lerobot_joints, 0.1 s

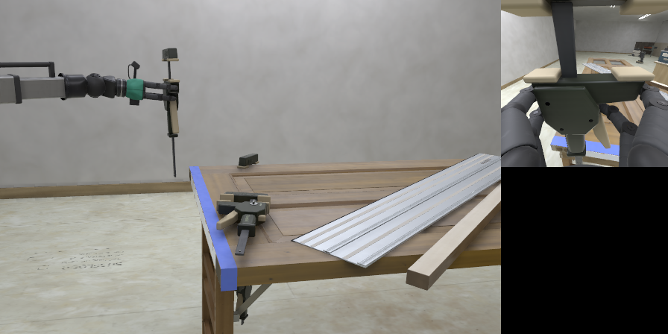R joints -73 89 111 106 22 -18, 402 843 1079, 61 78 -10, 79 -61 6, 126, tips 18 -70 146, 18 79 142, -18 26 147, -18 -67 147. Torso joints 774. Camera 1513 -360 1254, -53 81 -26, 84 55 2
{"j1.pos": -72.8, "j2.pos": 88.9, "j3.pos": 111.0, "j4.pos": 105.6, "j5.pos": 21.6, "j6.pos": -17.9, "grip.pos": 100, "thumb_x.pos": 18.4, "thumb_y.pos": -70.5, "thumb_z.pos": 145.7, "index_x.pos": 18.4, "index_y.pos": 78.9, "index_z.pos": 142.0, "middle_x.pos": -18.4, "middle_y.pos": 25.9, "middle_z.pos": 146.9, "ring_x.pos": -18.4, "ring_y.pos": -66.5, "ring_z.pos": 147.4, "t1.pos": 774.3}

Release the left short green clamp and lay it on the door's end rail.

{"j1.pos": -72.8, "j2.pos": 88.7, "j3.pos": 110.8, "j4.pos": 105.5, "j5.pos": 21.6, "j6.pos": -17.7, "grip.pos": 94, "thumb_x.pos": 18.8, "thumb_y.pos": -37.4, "thumb_z.pos": 150.7, "index_x.pos": 17.4, "index_y.pos": 36.9, "index_z.pos": 150.0, "middle_x.pos": -19.4, "middle_y.pos": -17.1, "middle_z.pos": 126.8, "ring_x.pos": -19.4, "ring_y.pos": -28.5, "ring_z.pos": 150.4, "t1.pos": 776.8}
